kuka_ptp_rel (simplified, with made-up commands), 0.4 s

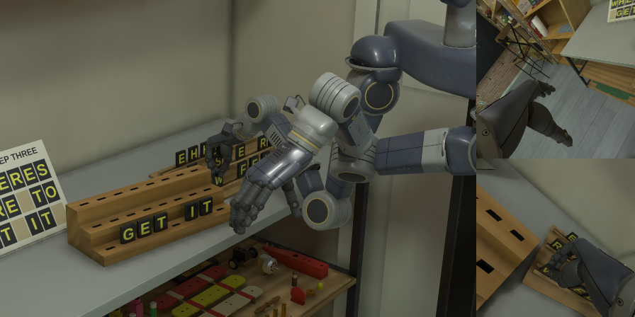R joints 16 20 48 113 -12 -84 -8, 305 -557 64, 3 -7 -100, 45 -89 7, 3, tips 15 37 124, 24 54 125, 6 55 125, -10 40 63, -21 39 57. L joints -56 76 53 104 -60 -98 -32, 505 114 261, 0 0 -100, -100 0 0, 96, tips 15 12 123, 21 -106 124, 4 -106 125, -13 -107 122, -28 -104 102. Torso joints 562. Base. Camera 1078 1220 843, -40 -85 -36, -91 42 2

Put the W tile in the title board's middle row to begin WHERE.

R: PTP_REL {A1 1.79, A2 9.12, A3 -1.49, A4 2.57, A5 -5.50, A6 -8.33, A7 -4.89}
R: GRIP(0.0)
R: SET_index({index_x -0.2, index_y -1.2, index_z 0.2})
R: SET_ring({ring_x 0.1, ring_y -0.1, ring_z -4.4})
R: SET_little({little_x 0.5, little_y 0.0, little_z -2.2})
